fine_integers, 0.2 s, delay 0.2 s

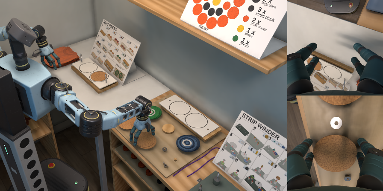R 287 -554 35, 0 0 -100, 96 -27 0, 98, tips 19 -57 132, 19 57 133, -19 60 132, -19 -61 132. L 342 165 160, 4 -31 -95, 0 95 -31, 78, tips 19 47 131, 19 -47 131, -19 -47 131, -19 47 131. Base. Camera -671 -1247 1257, 63 45 -63, 59 -81 1
28655,-55372,3478,-24956,-18987,9,9778,1880,-5694,13182,1857,5704,13294,-1857,6035,13197,-1857,-6072,13192,34175,16470,15963,-17,30654,-4895,7832,1852,4734,13104,1857,-4719,13111,-1857,-4735,13110,-1857,4737,13070,0,0,0

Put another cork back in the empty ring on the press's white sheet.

28678,-55335,5131,-24956,-18986,11,9150,1880,-5449,13234,1857,5313,13325,-1857,5386,13375,-1857,-5415,13357,34179,16456,15964,-16,30650,-4901,7781,1852,4755,13120,1857,-4637,13115,-1857,-4653,13113,-1857,4746,13062,0,3,0
